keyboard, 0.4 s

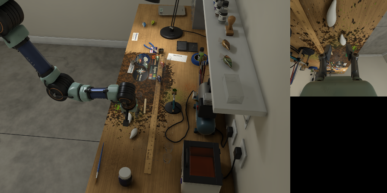R -74 995 933, 3 93 37, -100 0 8, 44. Base. Camera 1088, 0 69 73, 100 1 0

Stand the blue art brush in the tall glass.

B 108 -45 -0.2
